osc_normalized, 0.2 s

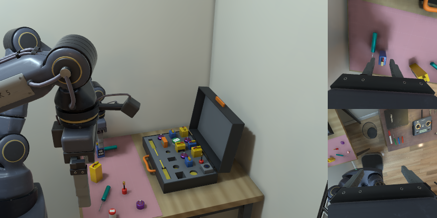R 366 -253 1255, 0 0 -100, 0 -100 0, 110. L 328 443 874, 0 0 -100, 27 -96 0, 43. Base. Camera 444 -771 1669, 10 87 -47, 99 -12 0

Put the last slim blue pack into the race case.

[0.000, 0.000, 0.000, 0.000, 0.000, 0.000, -1.00, 0.002, 0.000, -0.079, -0.002, 0.003, 0.009, 0.75, 0.000, 0.000, 0.000]
